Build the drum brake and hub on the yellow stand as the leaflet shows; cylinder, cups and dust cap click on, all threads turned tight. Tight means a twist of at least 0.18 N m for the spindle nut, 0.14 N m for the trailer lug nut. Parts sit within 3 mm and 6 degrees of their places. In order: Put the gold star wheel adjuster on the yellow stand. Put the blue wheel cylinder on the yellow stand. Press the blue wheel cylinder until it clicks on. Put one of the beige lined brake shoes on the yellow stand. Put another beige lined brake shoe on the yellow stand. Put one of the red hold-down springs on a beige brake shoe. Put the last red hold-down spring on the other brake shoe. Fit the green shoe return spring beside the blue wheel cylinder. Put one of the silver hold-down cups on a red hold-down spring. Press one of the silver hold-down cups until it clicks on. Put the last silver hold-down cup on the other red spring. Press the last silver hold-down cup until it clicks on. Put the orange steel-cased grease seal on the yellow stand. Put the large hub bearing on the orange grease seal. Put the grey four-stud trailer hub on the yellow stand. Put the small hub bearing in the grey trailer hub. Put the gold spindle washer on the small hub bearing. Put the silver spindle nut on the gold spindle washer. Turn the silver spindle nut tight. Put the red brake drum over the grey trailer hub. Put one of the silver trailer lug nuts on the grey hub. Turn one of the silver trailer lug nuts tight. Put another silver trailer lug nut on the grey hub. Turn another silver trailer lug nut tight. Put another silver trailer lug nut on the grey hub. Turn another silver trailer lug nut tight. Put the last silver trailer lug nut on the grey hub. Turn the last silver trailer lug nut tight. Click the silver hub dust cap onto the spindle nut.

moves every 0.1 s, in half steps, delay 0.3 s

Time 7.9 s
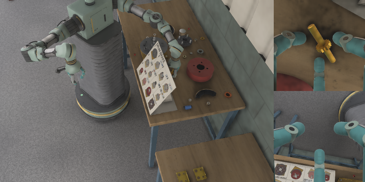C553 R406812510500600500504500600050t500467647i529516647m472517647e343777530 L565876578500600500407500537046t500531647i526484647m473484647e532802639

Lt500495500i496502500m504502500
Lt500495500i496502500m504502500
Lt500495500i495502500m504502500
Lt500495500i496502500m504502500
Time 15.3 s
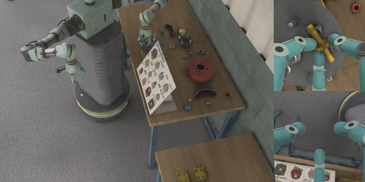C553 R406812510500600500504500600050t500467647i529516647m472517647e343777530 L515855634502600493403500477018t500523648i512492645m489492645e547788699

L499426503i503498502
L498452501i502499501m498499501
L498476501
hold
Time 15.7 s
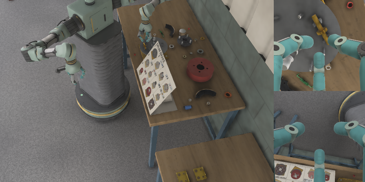C553 R406812510500600500504500600050t500467647i529516647m472517647e343777530 L515842634502600493403500477025t500523647i517490645m483490646e546781701

L499496503m499500500
hold
hold
hold
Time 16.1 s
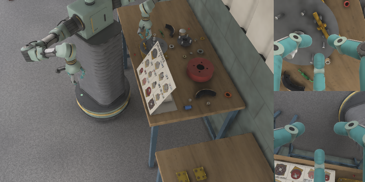C553 R406812510500600500504500600050t500467647i529516647m472517647e343777530 L514836634502600493403500477028t500522647i519489646m481489646e546778701

Le494474501
Le488456500
Le484442500
Le482438501
Le479436500
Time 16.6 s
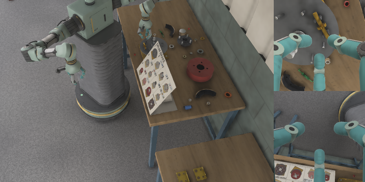C553 R406812510500600500504500600050t500467647i529516647m472517647e343777530 L514836634502600493403500477028t500522647i519489646m481489646e545777701

Le477438496
Le475436496
L501498502e472436490
Le471436488
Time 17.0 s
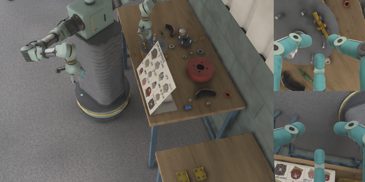C553 R406812510500600500504500600050t500467647i529516647m472517647e343777530 L514836634502600493403500477028t500522647i519489646m481489646e542766701

hold
hold
hold
hold
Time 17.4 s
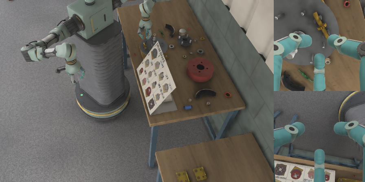C553 R406812510500600500504500600050t500467647i529516647m472517647e343777530 L515836634502600493403500477028t500522647i519489646m481489646e537753700

L528490501500478500500t500504500i504497500m496498500e504512507
L556484499501454502500t500512500i511494500m490494500e509522516
L585484497501432502500e516538521
L598490497503424501500e516534512
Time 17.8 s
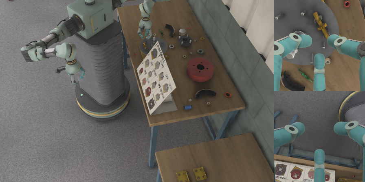C553 R406812510500600500504500600050t500467647i529516647m472517647e343777530 L516836634502600493403500475030t500523647i520489646m480489646e537753700

L605496495503420501500t500502500
L604500494503420501500
L600508487502420499500
L592518477502420499500
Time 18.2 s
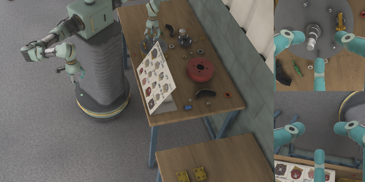C553 R406812510500600500504500600050t500467647i529516647m472517647e343777530 L531834632503600496422500437051t500534647i529483646m471483646e539758703

L568536461500420500500
L537550446501420502500
L502556442500428500500
L483552448500438500500
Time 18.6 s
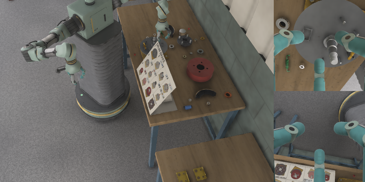C553 R406812510500600500504500600050t500467647i529516647m472517647e343777530 L547837629504600499461500408052t500534647i530483646m471483646e541762698

L480532468498460501500
L488514486498478501500
L495502498
hold
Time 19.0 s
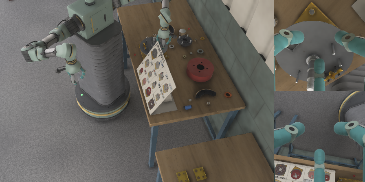C553 R406812510500600500504500600050t500467647i529516647m472517647e343777530 L547845620503600501495501400052t500534647i530483646m471483646e543766689

hold
hold
hold
hold
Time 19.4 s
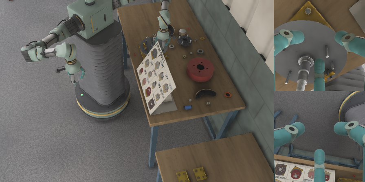C553 R406812510500600500504500600050t500467647i529516647m472517647e343777530 L546847619503600500501500400052t500534647i530483646m471483646e543767686

B504495503
B512487509
B522478515
B530470520
B536463524
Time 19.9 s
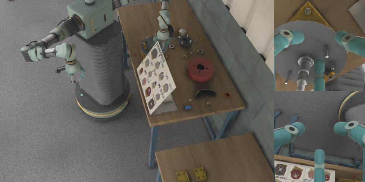C553 R407812509500600499504501600050t500467647i529516647m472517647e344777526 L546846619503600500502500400052t500534647i530483646m471483646e543767685

B541458528
B544456530
B546455531
B545455531
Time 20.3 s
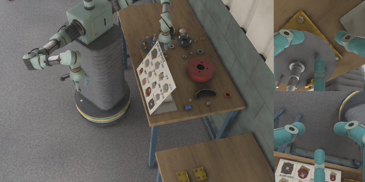C553 R418812489500600500497500600050t500467647i529516647m472517647e355777501 L550847607503600500508500400052t500534647i530483646m471483646e542767672

B542457529
B538462526
B532468522
B525475517
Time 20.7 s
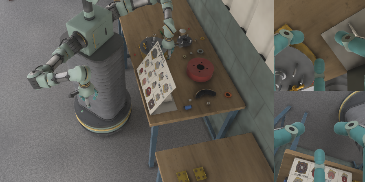C553 R432812465500600500489500599050t500467647i529516647m472517647e367777476 L555846594503600501516500401052t500534647i530483646m471483646e541767661

B516483512
B508492506
B504495504
B509489506
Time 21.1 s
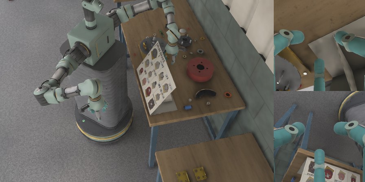C553 R447813447500600500483500598050t500467647i529516647m472517647e380777454 L560847583503600501523501403052t500534647i530483646m471483646e542767650

B517479513
B526469518
B533461523
B538456526
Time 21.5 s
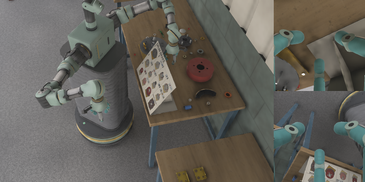C553 R450811445500600499481501598050t500467647i529516647m472517647e384777448 L560846583503600500525499403052t500534647i530483646m471483646e542767647

B541453529
B542451530
B541452531
B539454529
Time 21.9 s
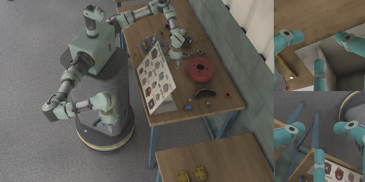C553 R467813421500600500473500596050t500467647i529516647m472517647e403777418 L566847568503600501532501405052t500534647i530483646m471483646e542767630

B536458526
B531464521
B524472517
B516481512
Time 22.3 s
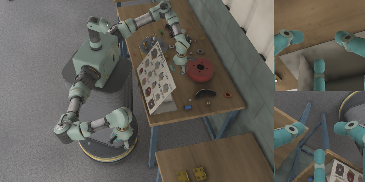C553 R487812400500600500465500594050t500467647i529516647m472517647e423777392 L573846555503600501540500408052t500534647i530483646m471483646e543767615

B507491506
hold
hold
hold
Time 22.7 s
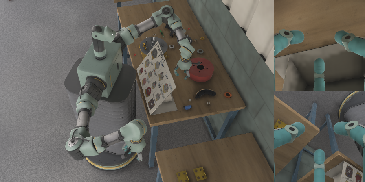C553 R498813389500600500461500592050t500467647i529516647m472517647e432777381 L577847548502600502544501410052t500534647i530483646m471483646e544767609

hold
hold
hold
hold
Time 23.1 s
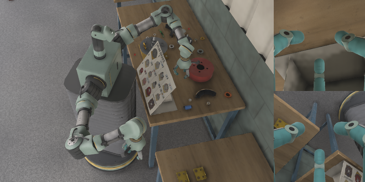C553 R497812391500600499460501592050t500467647i529516647m472517647e432777381 L576846550503600501544500410052t500534647i530483646m471483646e544767609

hold
hold
hold
hold
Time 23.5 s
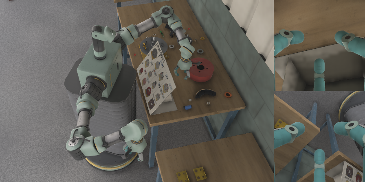C553 R498813389500600500460500592050t500467647i529516647m472517647e432777381 L577847548503600502544500410052t500534647i530483646m471483646e545767608

hold
L505504474500480500500
L509510447500458500500
L514516419498440500500
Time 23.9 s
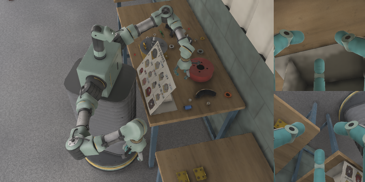C553 R498812390500600500460500592050t500467647i529516647m472517647e432777381 L577846549503600501544500410052t500534647i530483646m471483646e545767608

L517518407498430502500
L519520401498426502500
L521520401498424500500
L519520401498424500500
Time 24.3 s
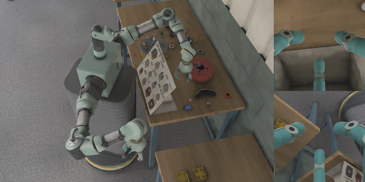C553 R498812390500600500460500592050t500467647i529516647m472517647e432777381 L578848541502600502561500421052t500534647i530483646m471483646e548768601

L519520401498424500500
L519520399498424500500
L519520401498424498500
L518518411498432498500
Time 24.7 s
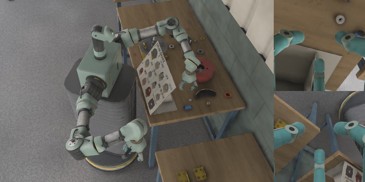C553 R498812389500600500460500592050t500467647i529516647m472517647e432777381 L582852524500600502589501455052t500534647i530483646m471483646e553773584

L512514427498444498500
L508508456498464498500
L503502480498482500500
L500498498
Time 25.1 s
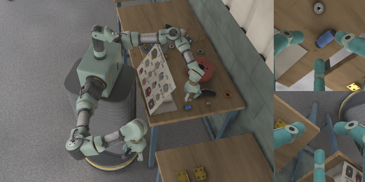C553 R498812389500600500460500592050t500467647i529516647m472517647e432777381 L586856506500600501600500497052t500534647i530483646m471483646e555779567

hold
hold
hold
L498520502500498498500
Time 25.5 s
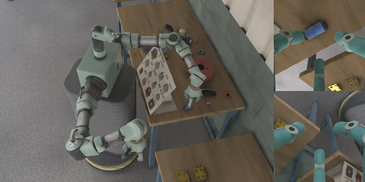C553 R498812390500600500460500592050t500467647i529516647m472517647e432777381 L587857500500600500599500514052t500534647i530483646m471483646e554781561

L498544504
L498568504
L500574504498498498500
L500570504
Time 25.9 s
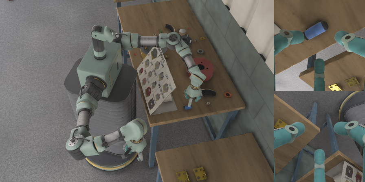C553 R498812390500600500460500592050t500467647i529516647m472517647e432777381 L587858500500600500599500514052t500534647i530483646m471483646e554781561

L498556504
L498534504
hold
hold
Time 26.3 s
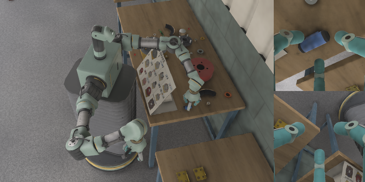C553 R498812390500600500460500592050t500467647i529516647m472517647e432777381 L587871500500600500599500515052t500534647i530483646m471483646e555791560

hold
Lt500495500i497502500m503502500
Li496502500m504502500
Lt500495500i496502500m504502500
Lt500495500i496502500m504502500
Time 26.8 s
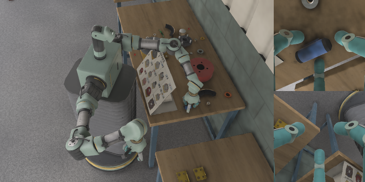C553 R498812390500600500460500592050t500467647i529516647m472517647e432777381 L587875501501600500599499515052t500534647i530483646m471483646e555792560

Lt500495500i496502500m504502500
Lt500495500i496502500m504502500
Lt500495500i496502500m504502500
Lt500500499i496502500m504503500
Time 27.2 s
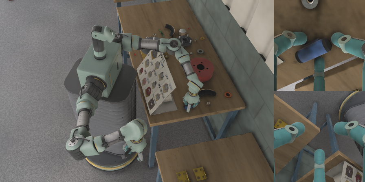C553 R498812390500600500460500592050t500467647i529516647m472517647e432777381 L587875501501600500599499515040t500527647i525486646m476486646e555792560

Lt500501500i496502500m504503500
Lt500502500i496502500m504503500
Li496502500m504502500
Li496502500m501500500
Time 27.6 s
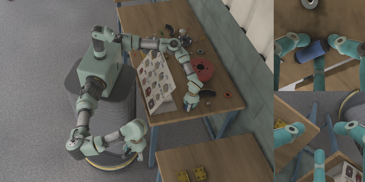C553 R498812390500600500460500592050t500467647i529516647m472517647e432777381 L587875501501600500599499515031t500523647i521488646m480488646e555792560

Lt500499499i499501499m502501499
Lt500495498i495503497m506503497
Lt500492497i491505495m510506495
hold
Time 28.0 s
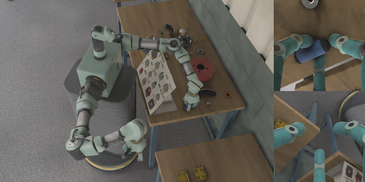C553 R498812390500600500460500592050t500467647i529516647m472517647e432777381 L587875501501600500599499515027t500525647i517490647m482490647e555792560

L498494502i491505496m510505496
L498488502
L498480502i491504496
L498470502
L498460502
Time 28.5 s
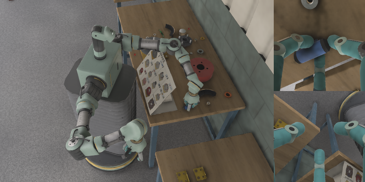C553 R498812390500600500460500592050t500467647i529516647m472517647e432777381 L587875501501600500599499515024t500522646i517491646m484491646e555792560

L496452502
L496450502
L498462502
hold
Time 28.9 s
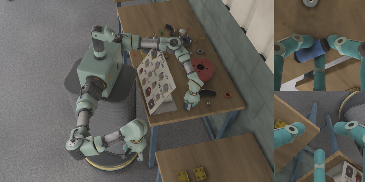C553 R498812390500600500460500592050t500467647i529516647m472517647e432777381 L587871501501600500599499515024t500522646i517491646m484491646e555790561

hold
hold
hold
L488490535500488500500
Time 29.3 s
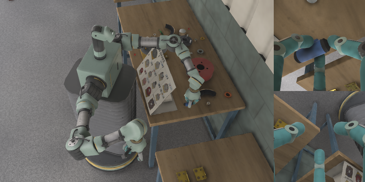C553 R498812390500600500460500592050t500467647i529516647m472517647e432777381 L587865501501600500599499515024t500522646i517491646m484491646e555786561

L479486569500478502500
L471480606500466502500
L464480624500462502500
L462478632500458502500
L460478634500458502500e478474629
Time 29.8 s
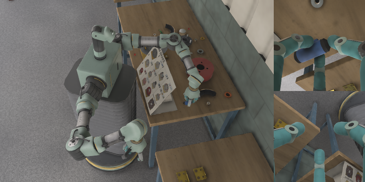C553 R498812389500600500460500592050t500467647i529516647m472517647e432777381 L586864505501600500598499521024t500522646i517491646m484491646e555784566

L460476634500458502500
L460478632500458502500i490503496m510504495
L460478632500456502500
L462478634500456502500
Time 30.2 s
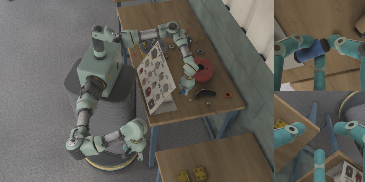C553 R498812390500600500460500592050t500467647i529516647m472517647e432777381 L579860529500600500589500546024t500522646i517491646m484491646e552779595

L460478634500456502500
L460478634500458502500
L460478634500458500500
L462478634500458500500
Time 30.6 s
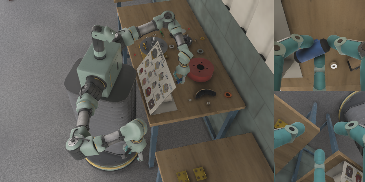C553 R498812390500600500460500592050t500467647i529516647m472517647e432777381 L574857549500600499576501565023t500522645i517491646m484491646e546777611

L462478632500458502500e411514602
L462478632498458502500e405526597
L460478630498458502500e400540591
L460478632500456500500
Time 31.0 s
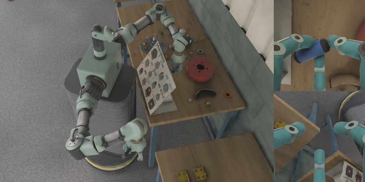C553 R498812390500600500460500592050t500467647i529516647m472517647e432777381 L568854572500600499557501582023t500522645i517491646m484491646e533779633

L460476632500456500500
L462476632500456500500
L462478632500458502500
L462478632500458502500
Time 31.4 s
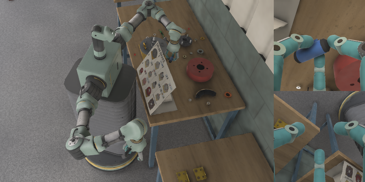C553 R498812390500600500460500592050t500467647i529516647m472517647e432777381 L561851595500600497534503594023t500522645i517491646m484491646e515785650

L462478632500458502500
L462480632500458500500
L462498626502458500500
L466520616502460500500e436544511
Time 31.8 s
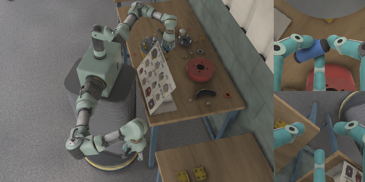C553 R498812390500600500460500592050t500467647i529516647m472517647e432777381 L555847618500600496509504600023t500522645i517491646m484491646e497796660

L476546581502472500500e456540504
L488558545e472532501
L497546516e490520498
L498524502
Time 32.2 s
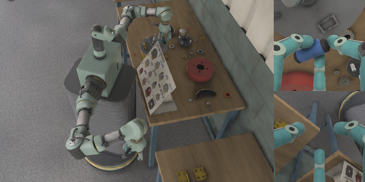C553 R498812390500600500460500592050t500467647i529516647m472517647e432777381 L548848642501600496481504598023t500522645i517491646m484491646e481808663

hold
hold
hold
hold
